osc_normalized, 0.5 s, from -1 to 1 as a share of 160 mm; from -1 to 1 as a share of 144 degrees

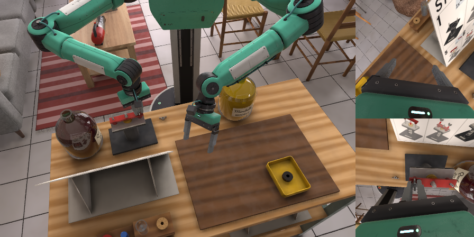R 550 -213 172, 0 0 -100, 47 -89 0, 14. L 723 13 199, 51 -18 -84, -66 -71 -25, 100. Base. Camera 1185 -39 975, -59 -2 -81, 2 100 -4

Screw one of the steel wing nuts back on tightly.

[-0.003, 0.002, -0.001, 0.001, -0.005, -0.447, 1.00, 0.000, 0.000, 0.000, 0.000, 0.000, 0.000, -0.82, 0.000, 0.000, 0.000]
